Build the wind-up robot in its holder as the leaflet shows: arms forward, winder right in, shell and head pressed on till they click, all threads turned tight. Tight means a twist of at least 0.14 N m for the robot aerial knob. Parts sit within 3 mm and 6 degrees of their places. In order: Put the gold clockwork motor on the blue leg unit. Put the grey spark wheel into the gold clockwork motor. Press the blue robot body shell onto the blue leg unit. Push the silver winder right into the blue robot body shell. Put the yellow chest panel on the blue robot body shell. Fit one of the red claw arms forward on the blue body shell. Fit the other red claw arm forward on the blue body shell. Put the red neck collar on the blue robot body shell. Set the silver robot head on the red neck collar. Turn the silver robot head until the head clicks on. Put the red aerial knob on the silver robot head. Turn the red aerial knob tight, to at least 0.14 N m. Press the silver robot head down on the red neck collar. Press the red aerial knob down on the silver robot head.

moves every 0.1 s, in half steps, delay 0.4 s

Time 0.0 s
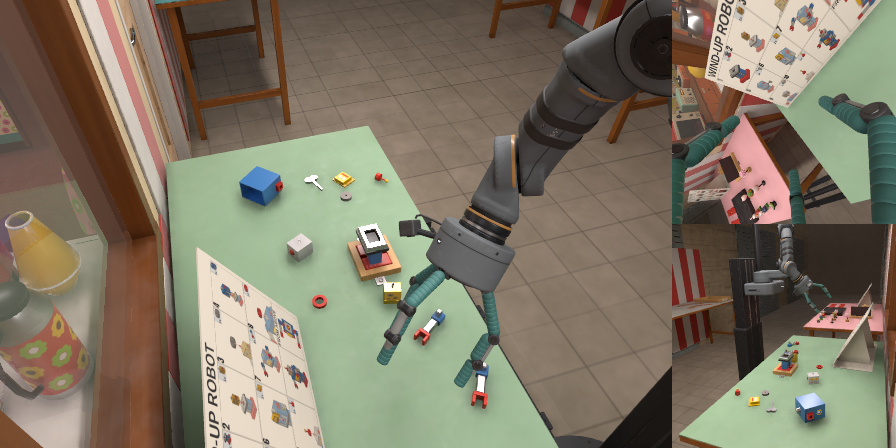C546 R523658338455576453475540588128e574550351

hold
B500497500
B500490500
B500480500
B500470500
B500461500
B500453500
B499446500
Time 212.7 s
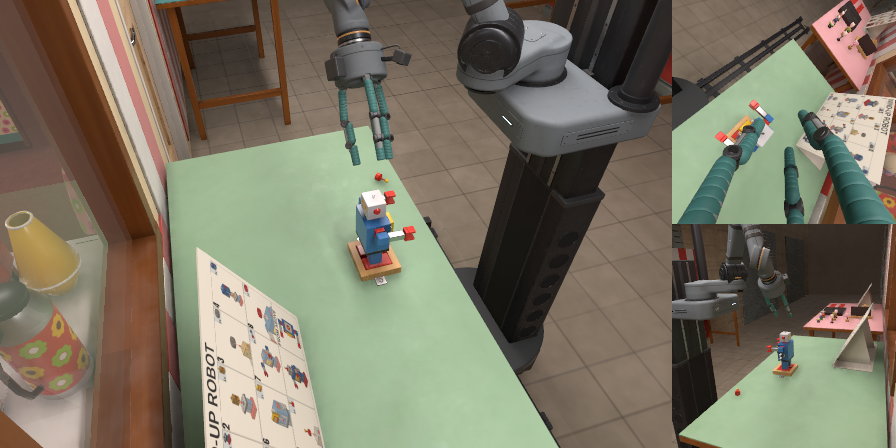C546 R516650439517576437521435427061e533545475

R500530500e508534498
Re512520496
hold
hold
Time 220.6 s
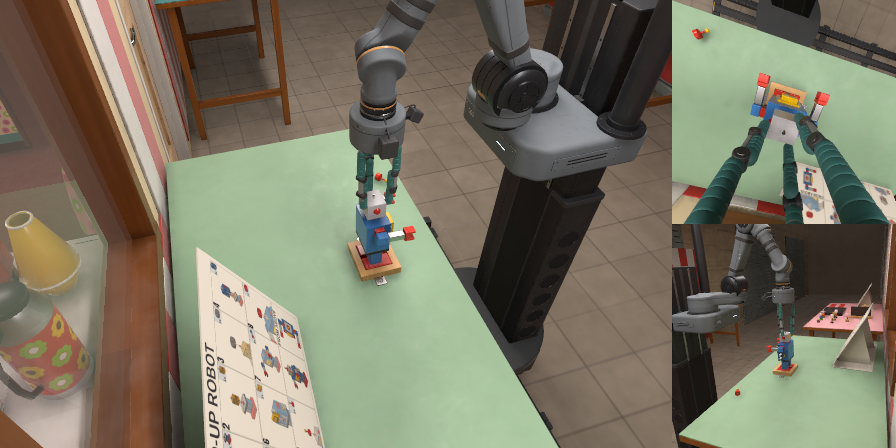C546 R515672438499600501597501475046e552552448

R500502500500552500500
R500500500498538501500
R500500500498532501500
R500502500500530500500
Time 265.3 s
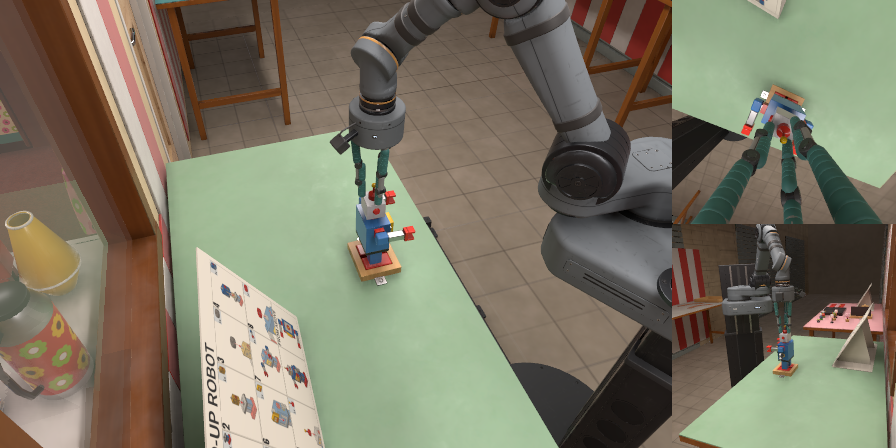C546 R516670439500600500400500493030e556559416

R500500500500500500470
hold
hold
hold
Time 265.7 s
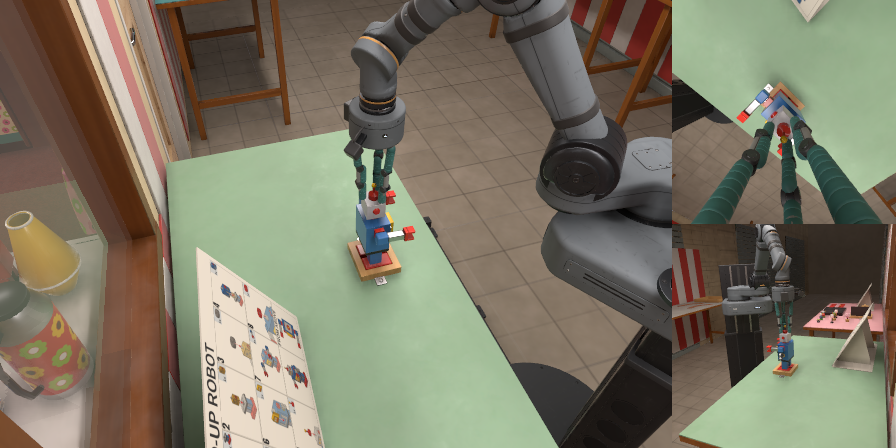C546 R516670439500600500403500477030e556559416

hold
hold
hold
hold
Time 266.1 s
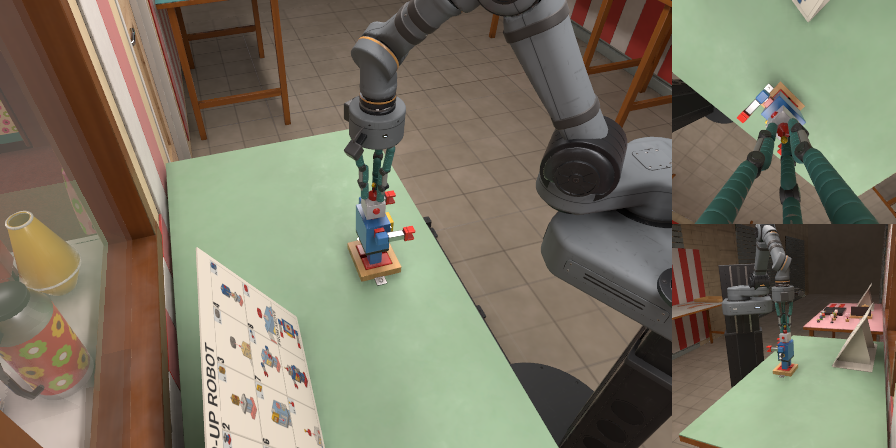C546 R516670439500600500403500477021e556559416

R498502501
R500508500
R500512500500516500500
R498512501498542501500
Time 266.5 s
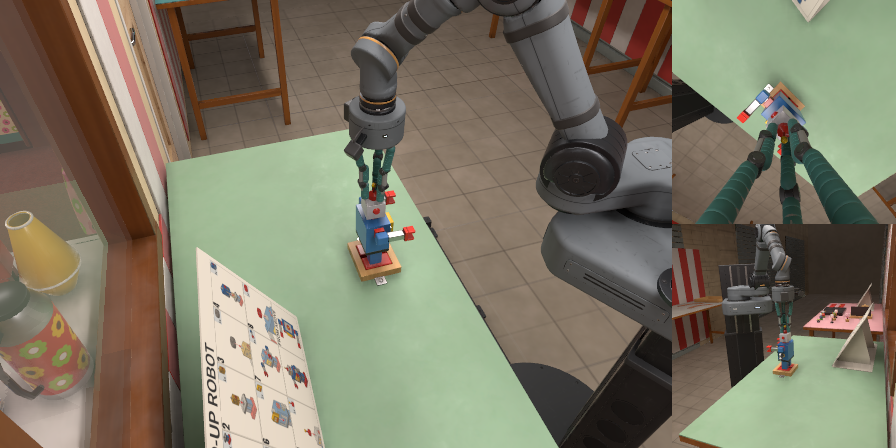C546 R516670439500600500403500477020e556559416

R498512501498560501500
R498512501499566498500
R498510501499566498500
R498510501500566500500
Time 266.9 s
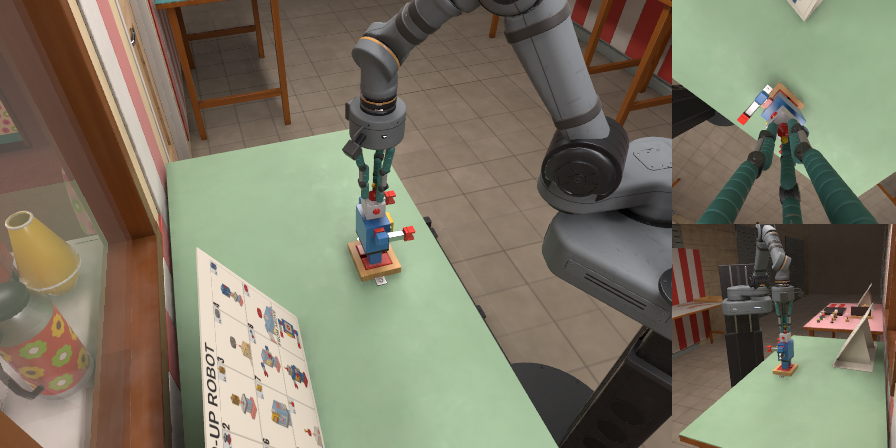C546 R516670439499600500400499491020e556559416

R500510500500568500500
R498510501499568498500
R498510501499568498500
R498510501499566498500
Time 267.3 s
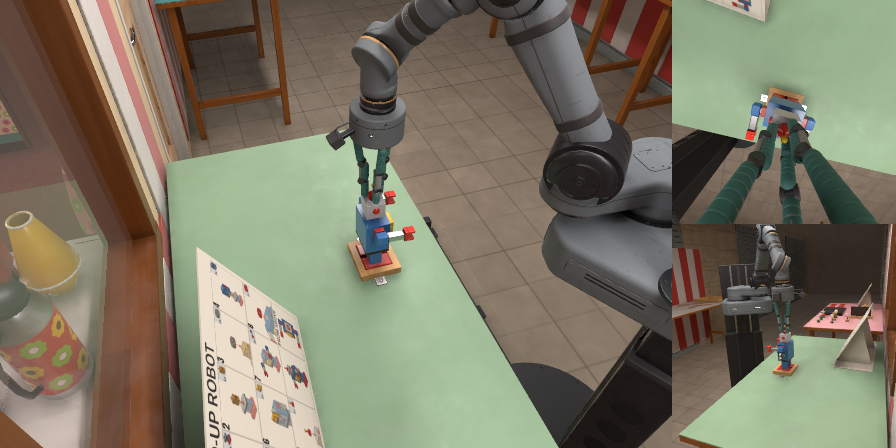C546 R516670439499600500408499540020e556559415

R500510500500566500500
R500510500500568500500
R498510501499552498500
R498510501499526498500
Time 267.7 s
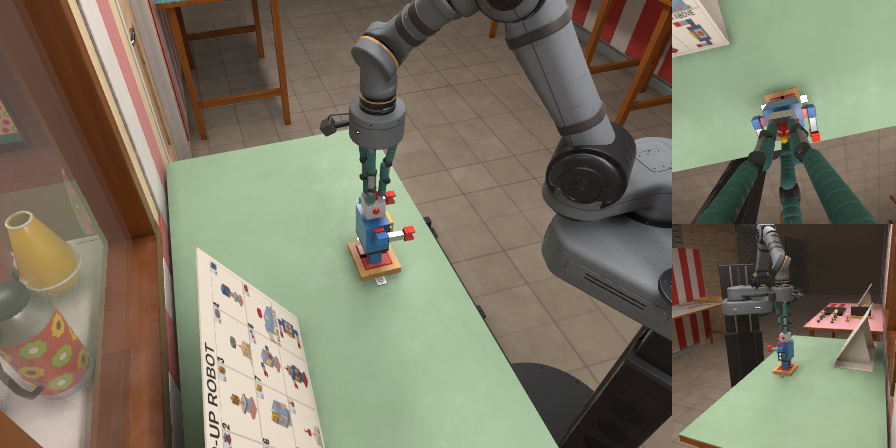C546 R516670439500600500439500579020e556560414

hold
hold
R500504500
R500500500500500500510
